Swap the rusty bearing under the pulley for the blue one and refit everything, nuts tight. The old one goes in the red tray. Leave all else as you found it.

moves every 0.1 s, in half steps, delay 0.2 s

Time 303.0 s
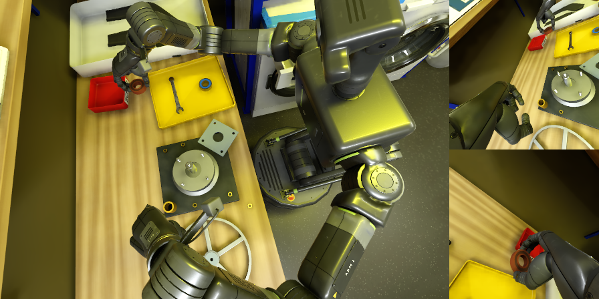C572 R420640353496600500402496482043t515517624i524574625m507575626r490543555l478542551e480647403 L462625247500600499585500447009t517470606i518436608m506457574r490460566l479461560e533625203

R500478500e509478486 L500500500e512484503
R500484500e506486485 L501496502e508488501
R500494500502500499500e502496486
hold
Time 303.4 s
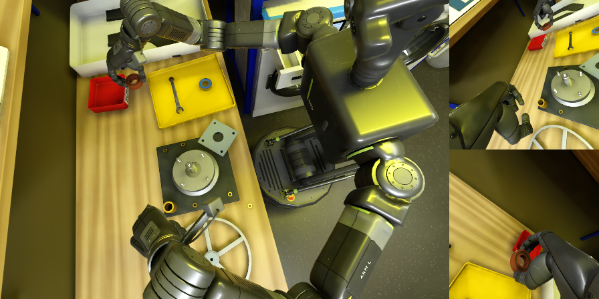C572 R420635353496600500402496482043t515517624i524574625m507575625r490543555l478542551e483641400 L462625247500600499585500447009t517470606i518436608m506457574r490460566l479461560e537621204

R502498499500500500500
hold
hold
Rt506549479i497473491 L503496500
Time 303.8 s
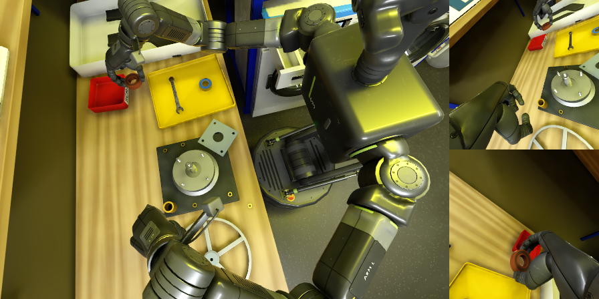C572 R419635353497600500402497482043t515517624i524574625m507575626r490543555l478542551e483641399 L462625247500600499585500447009t517470606i518436608m506457574r490460566l479461560e538620204

hold
Re501480522
Re502462543
Re505452551
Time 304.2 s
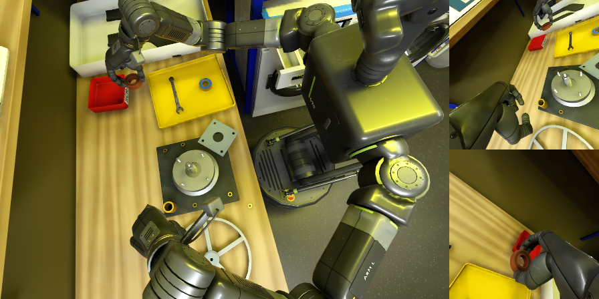C572 R419634353497600500402497482043t515517624i525574625m507575625r490543555l478542551e483641399 L462624247500600499585500447009t517470606i518436608m506457574r490460566l479461560e538620204

Re506452545
Re508448541
Re509448538
Re509446536
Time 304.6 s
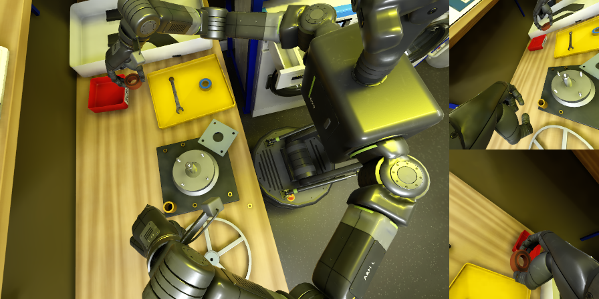C572 R419634353497600500402497482043t515517624i525574625m507575625r490543555l478542551e484632408 L462624247500600499585500447009t517470606i518436608m506457574r490460566l479461560e538620204

Re509448528
Re511448524
Re511446522
Re509456516
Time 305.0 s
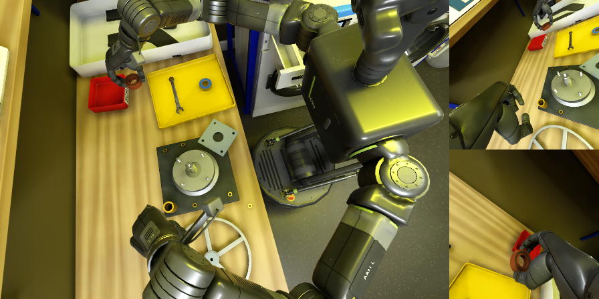C572 R419635353497600500402497483043t515517624i525574625m507575625r490543555l478542551e486622415 L462625247500600499585500447009t517470606i518436608m506457574r490460566l479461560e538620204

hold
hold
R501498502t507549479
hold
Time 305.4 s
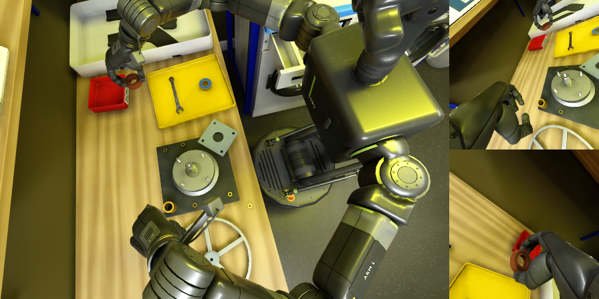C572 R419634353497600500402497482043t515517624i525574625m507575625r490543555l478542551e488614418 L462625247500600499585500447009t517470606i518436608m506457574r490460566l479461560e538620204

hold
R492502503500502500500
R478510507
R458520511498504501500
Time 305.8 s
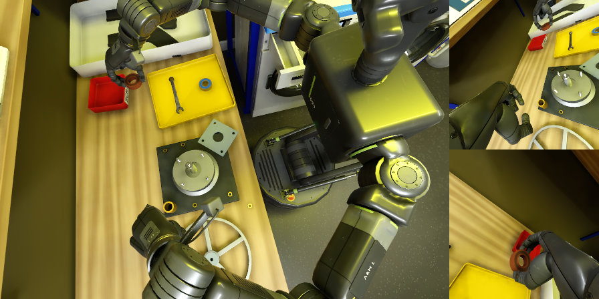C572 R419634353497600500402497482043t517517625i525574625m507575625r490543555l478542551e488614418 L462624247500600499585500447009t517470606i518436608m506457574r490460566l479461560e538620204

R444528514500506503500
R435532516501508504500
R429536518499508506500e484510472
R429536518499508506500e485508469
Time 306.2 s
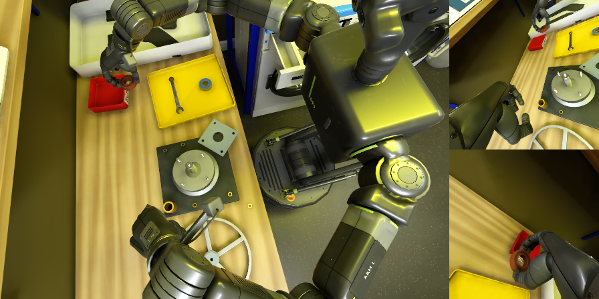C572 R412638355496600500401496485043t517517625i525574625m507575625r490543555l478542551e486616416 L462624247500600499585500447009t517470606i518436608m506457574r490460566l479461560e538620204

R427534519499508506500
R429534518499508506500
R429536518499508506500
R430534517499508506500
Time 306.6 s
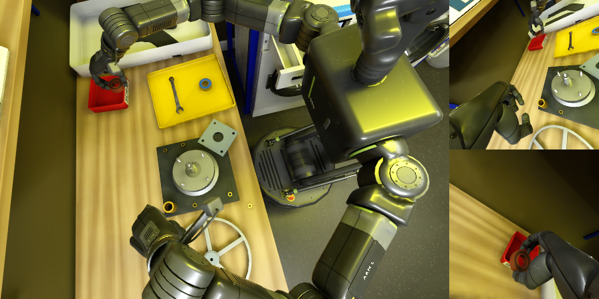C572 R397646358494600500401494491043t517517625i525574625m507575625r490543555l478542551e484618410 L462624247500600499585500447009t517470606i518436608m506457574r490460566l479461560e538620204

R436530515499508506500
R451522511
R467512509500504503500
R484504505
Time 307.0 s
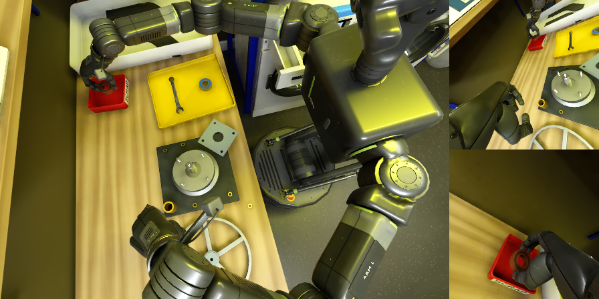C572 R382654362491600500400491496043t517517625i525574625m507575625r490543555l478542551e480620400 L462624247500600499585500447009t517470606i518436608m506457574r490460566l479461560e538620204

R494498502
hold
hold
hold
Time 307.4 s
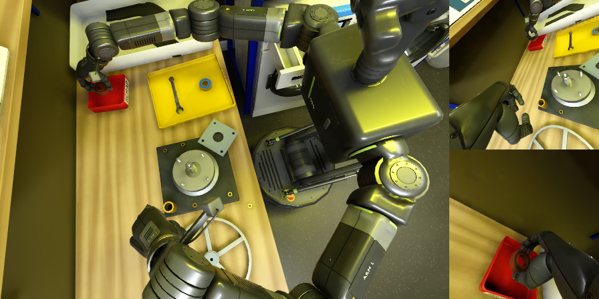C572 R377656363491600500400491498043t517517625i525574625m507575625r490543555l478542551e479620394 L462624247500600499585500447009t517470606i518436608m506457574r490460566l479461560e538620204

hold
R501510502
R501524502
R501544502t504549479m499475490
R500554500
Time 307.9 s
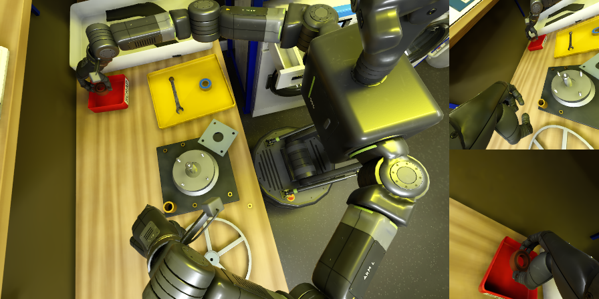C572 R377658363490600500401490498043t517517625i525574625m507575625r490543555l478542551e479620394 L462624247500600499585500447009t517470606i518436608m506457574r490460566l479461560e538620204

R498554501
R500546500
R501530502
R503522500
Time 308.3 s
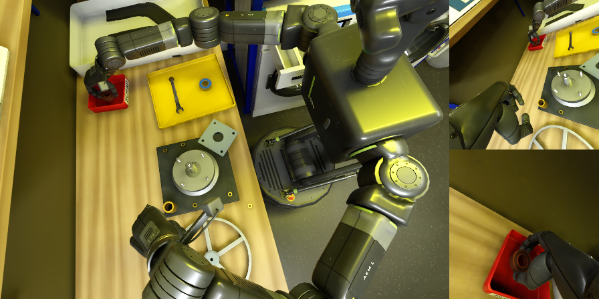C572 R376668363490600500400490498043t516517624i525574625m508575625r490543555l478542551e479626394 L462625247500600499585500447009t517470606i518436608m506457574r490460566l479461560e538620204

R503508500
R504502499
hold
hold
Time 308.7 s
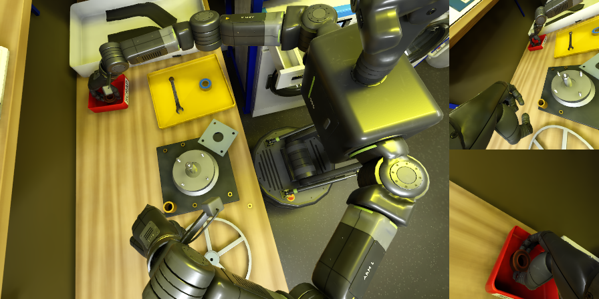C572 R376673363490600500401490498043t516517624i525574625m508575625r490543555l478542551e479628393 L462624247500600499585500447009t517470606i518436608m506457574r490460566l479461560e538620204

Rt502527493i497486497m499487496
Rt501500500i500499500m500499500
Rt500499500i500501500m500501500
Rt500499500i500502500m500502500
Ri500502500m500502500
Rt500499500i500502500m500502500
Rt500493500i500507500m500507500r500498504l501498502
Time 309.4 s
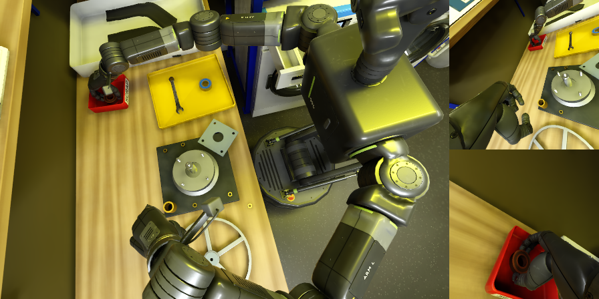C572 R376673363490600500400490498047t516514625i526576625m508576626r490543555l478542551e479628393 L462624247500600499585500447009t517470606i518436608m506457574r490460566l479461560e538620204

Rt500489499i499512500m499511499r500499503l500499502
Rt499490499i499508500m499508499r500498506l500499504
Ri499503500m499502500r500499503l500499503
Rt499500500m499499500l501498505
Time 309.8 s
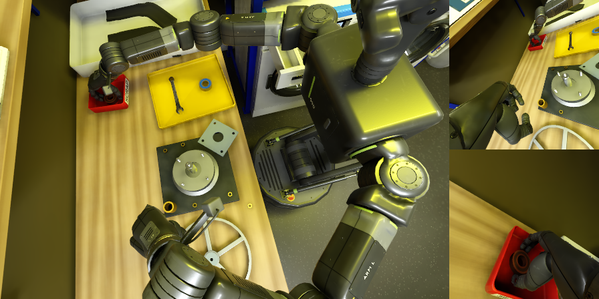C572 R376673363490600500401490498061t516508624i525584626m508584626r490542558l478541552e479628393 L462624247500600499585500447009t517470606i518436608m506457574r490460566l479461560e538620204

R503498500t500503501i499499500r500500502
Rl501499503
Rt500504501r500500502
R503490500t500504500r500500502l500500501
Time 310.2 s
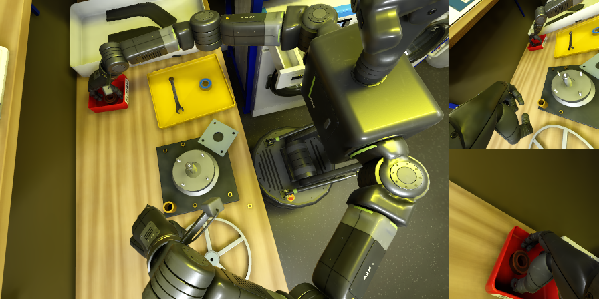C572 R376673363490600500400490498068t515504624i524587626m506587625r490541562l479539557e479628393 L462624247500600499585500447009t517470606i518436608m506457574r490460566l479461560e538620204

R503478500r500500502
R503456500r500500502l500500501e497474500
R503434500t500499500
R504424502t500499500r500499501
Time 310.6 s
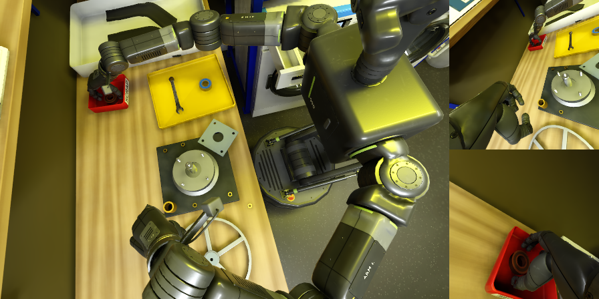C572 R376671363490600500400490498064t515508624i524586626m506586625r490541564l479539559e479628393 L462625247500600499585500447009t517470606i518436608m506457574r490460566l479461560e538620204

R508434501
R518448501500498500500
R533464501502496499500
R551480502500494497500
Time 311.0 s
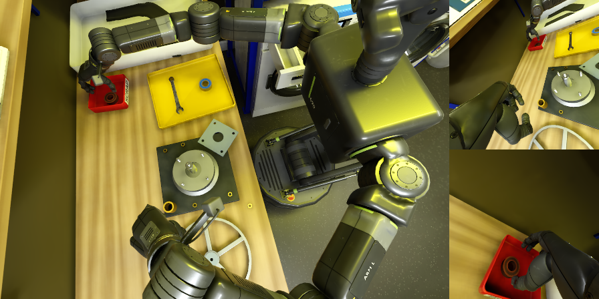C572 R377659363490600500401490498064t515508624i524586626m506586625r490540566l479539560e479621394 L462624247500600499585500447009t517470606i518436608m506457574r490460566l479461560e538620204

R568490502500492497500
R584496503499490496500
R600498501501488494500e532504581
R610498501500486493500
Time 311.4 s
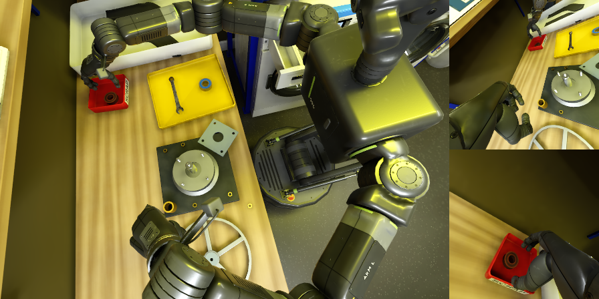C572 R386654363491600500401491494064t515507624i524586626m506586625r490540566l479539560e482621405 L462624247500600500585500447009t517470606i518436608m506457574r490460566l479461560e538620204

R614498500500486493500
R607498500500486493500
R599498499500486493500
R582500499501490494500
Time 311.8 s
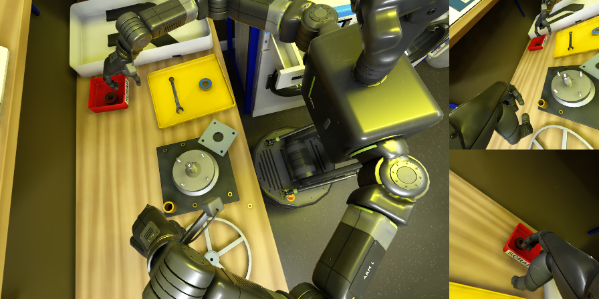C572 R406654363494600500401494485064t515507624i524586626m506586625r490540566l479539560e489622421 L462624247500600500585500447009t517470606i518436608m506457574r490460566l479461560e538620204

R562498499501492494500
R538498497
R517498500
hold
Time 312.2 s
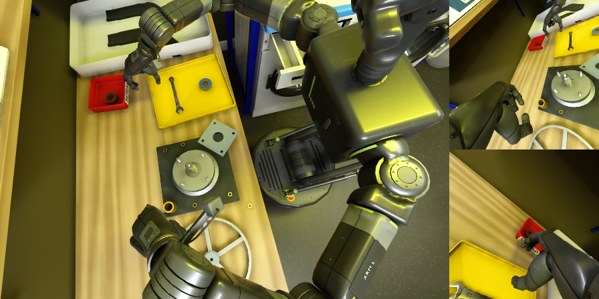C572 R423654363497600500402497478064t515507624i524586626m506586625r490540566l479539560e495623430 L462624247500600499585500447009t517470606i518436608m506457574r490460566l479461560e538620204

hold
hold
R502498499 L503498500
Re502492499 L503500500
R502500499
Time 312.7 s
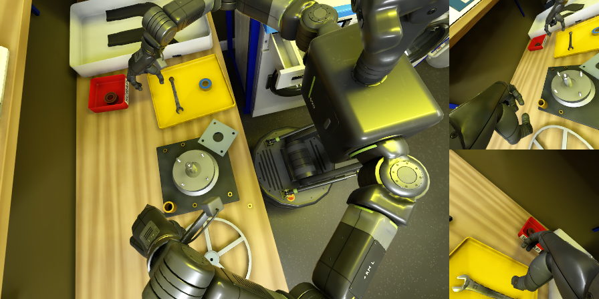C572 R425654363498600500403498477064t515507624i524586626m506586625r490540566l479539560e496623431 L462624247500600499585500447009t517470606i518436608m506457574r490460566l479461560e538620204

Re504486499 Le506492501
Re504486499 Le507492502
Re506480498 L502498499e510486503
Re508480497 Le512484503
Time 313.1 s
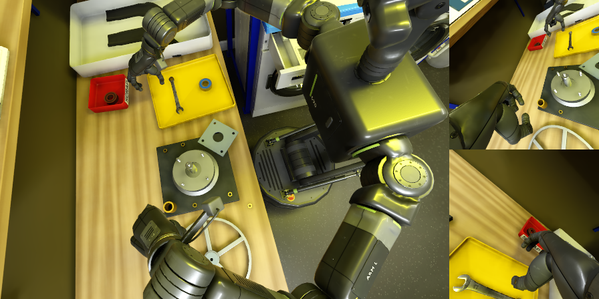C572 R425654363499600500403499477064t515507624i524586626m506586625r490540566l479539560e497621431 L462625247500600499585500447009t517470606i518436608m506457574r490460566l479461560e539620204

Re508478497 Le514482502
Re509474496 Le515478504
Re509474496 Le515478504
R500498500e511470494 Le516474505
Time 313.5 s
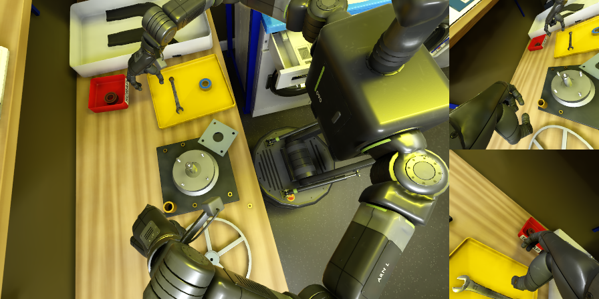C572 R425654363498600500403498477064t515507624i524586626m506586625r490540566l479539560e498617431 L462625247500600499585500447009t517470606i518436608m506457574r490460566l479461560e541616204

Re508470494 Le516474505
Re510468493 Le516472505
Re510468493 Le516472505
Re510468493 Le516470505
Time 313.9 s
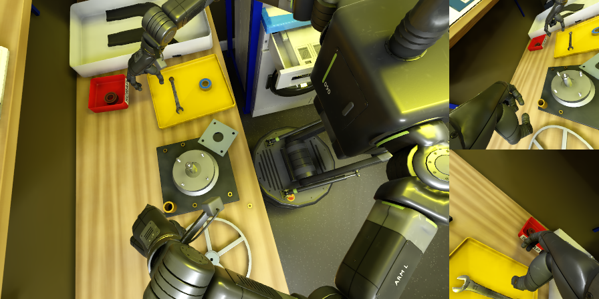C572 R425654363498600500403498477064t515507624i524586626m506586625r490540566l479539560e500611430 L462625247500600499585500447009t517470606i518436608m506457574r490460566l479461560e545611205

Re507468492 Le515470504
Re507472492 Le514472505
Re507472492 Le514472505
Re507470492 Le512472506
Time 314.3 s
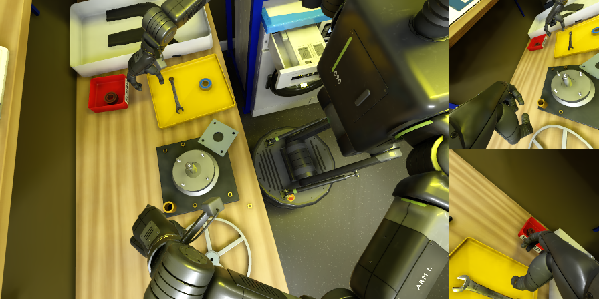C572 R425654363498600500403498477064t515507624i524586626m506586625r490540566l479539560e502604428 L462625247500600499585500447009t517470606i518436608m506457574r490460566l479461560e548605206

Re506470491 Le512472506
Re506470491 Le512472506
Re504470489 L503498500e511470504
Re503470490 Le509472506
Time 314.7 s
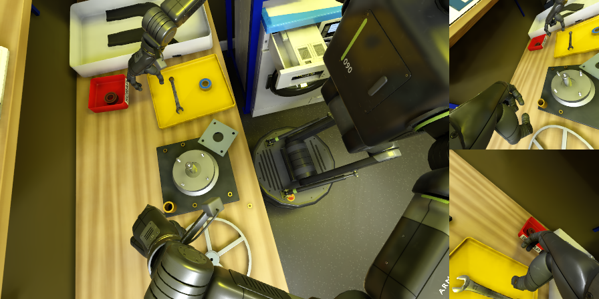C572 R425654363499600500403499477064t515507624i524586626m506586625r490540566l479539560e503598427 L462625247500600499585500447009t517470606i518436608m506457574r490460566l479461560e551599207

R503496500e503472490 Le508474504
Re504478492 L503498500e506476505
Re502480493 Le505478504
Re502482493 L503496500e504482505
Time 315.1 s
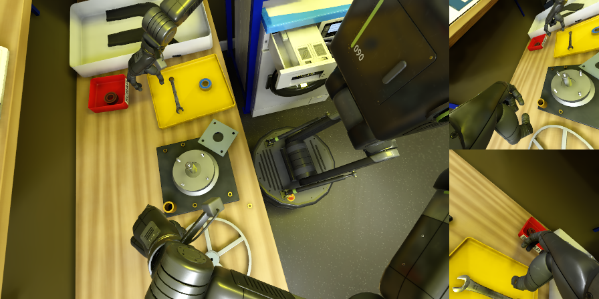C572 R425654363499600500403499477064t515507624i524586626m506586625r490540566l479539560e504592425 L462625247500600499585500447009t517470606i518436608m506457574r490460566l479461560e553594207

Re501486494 Le502486503
Re501488494 Le502488503
R503496500 L503498500
Re500494497 Le500492503
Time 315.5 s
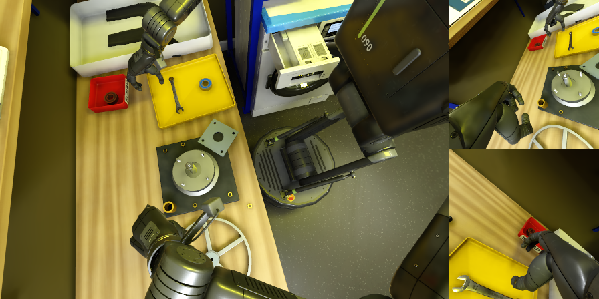C572 R425654363498600500403498477064t515507624i524586626m506586625r490540566l479539560e504589423 L462625247500600500585500447009t517470606i518436608m506457574r490460566l479461560e554590208

hold
hold
hold
hold
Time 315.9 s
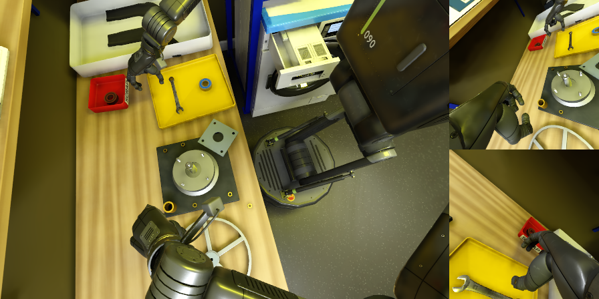C572 R425654363498600500403498477064t515507624i524586626m506586625r490540566l479539560e505587423 L462625247500600499585500447009t517470606i518436608m506457574r490460566l479461560e554588208

R503496500t500499500i500501500m500501500
R516498505500498500500
R534500509
R562502516500496500500
R581504522500496500500
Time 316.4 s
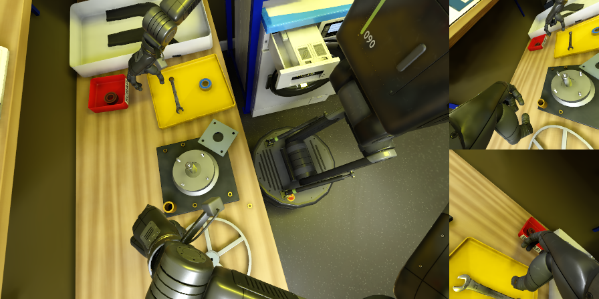C572 R426654363498600500403498477065t515507624i524587626m506587625r490540566l479539560e505587424 L462625247500600500585500447009t517470606i518436608m506457574r490460566l479461560e554588208

R600506528500494500500 L503496500
R609508529500492500500e556490566
R611510529500492500500e556484563
R602508527500494500500
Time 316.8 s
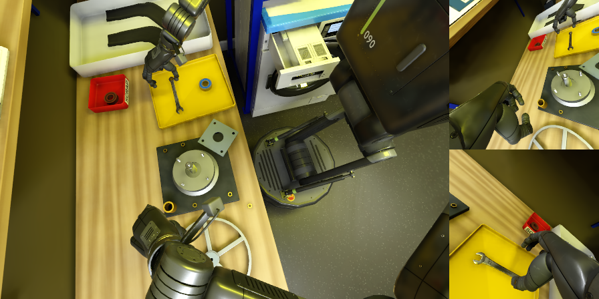C572 R440655367498600500403498474066t515507624i524587626m506587625r490540566l479539560e513587434 L462625247500600500585500447009t517470606i518436608m506457574r490460566l479461560e554588208

R585508521499494498500
R567506517
R555510514500496500500
R550514513
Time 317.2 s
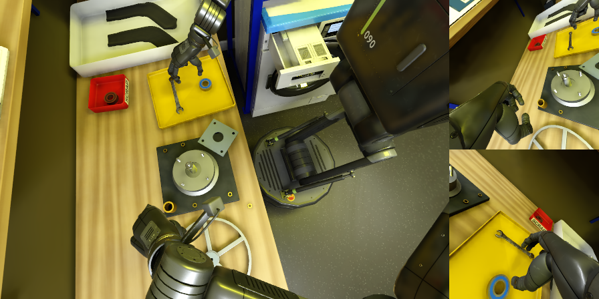C572 R460657373498600500405498470066t515507624i524587626m506587625r490540566l479539560e524584445 L462624247500600499585500447009t517470606i518436608m506457574r490460566l479461560e554588208

R537522510
R525524507499498498500
R514518502
R506508501
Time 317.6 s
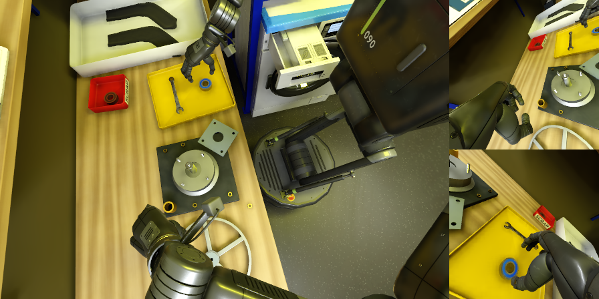C572 R470660376497600499405497468066t515507624i524587626m506587625r490540566l479539560e529584449 L462624247500600499585500447009t517470606i518436608m506457574r490460566l479461560e554588208

hold
hold
hold
hold
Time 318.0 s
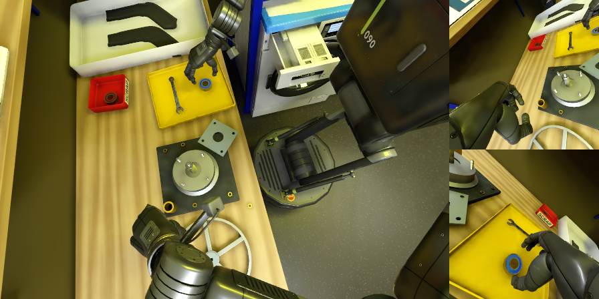C572 R471663376498600499406498467066t515507624i524587626m506587625r490540566l479539560e529585449 L462624247500600499585500447009t517470606i518436608m506457574r490460566l479461560e554588208

hold
R502496499
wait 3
R502508499
R502518499
R502532499
R499536498
R502534499
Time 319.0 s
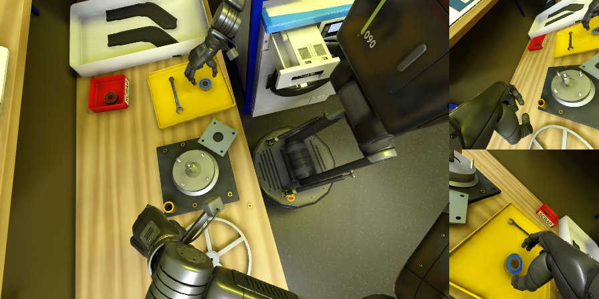C572 R471665376498600499406498467066t515507624i524587626m506587625r490540566l479539560e529585449 L462624247500600499585500447009t517470606i518436608m506457574r490460566l479461560e554588208

R502526499
R503514500
hold
hold
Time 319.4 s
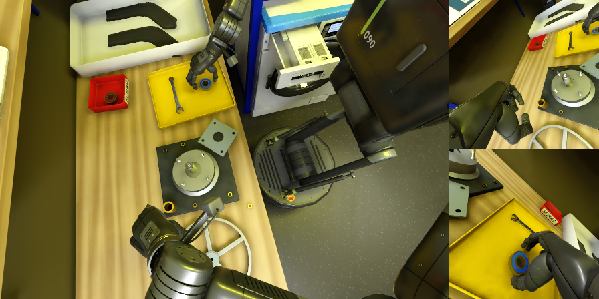C572 R471672375498600499406498467066t515507624i524587626m506587625r490540566l479539560e528589447 L462624247500600499585500447009t517470606i518436608m506457574r490460566l479461560e554588208

Rt500503500i500498500m500497500
Rt500505500i500496500m500495500
Rt500505500i500496500m500495500
Rt500505500i500495500m500495500
Rt500504500i500495500m500495500
